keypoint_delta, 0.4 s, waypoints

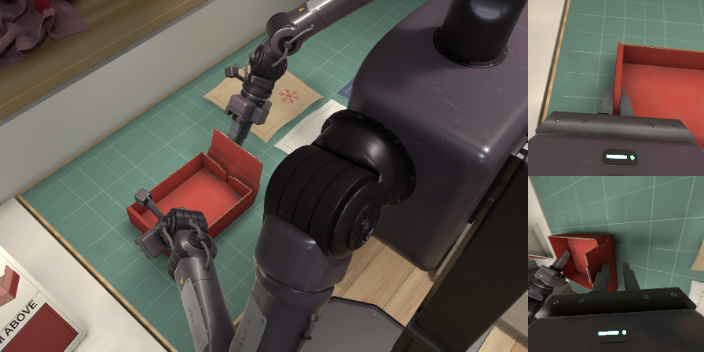R -47 901 791, -37 83 -42, 55 56 62, 24. L -216 953 569, -45 80 40, 67 1 74, 9. Base. Camera 979, 2 79 61, 100 -3 0

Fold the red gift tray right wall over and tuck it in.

R492496490501503501507505507 L501503500493498495503498505 B500500500
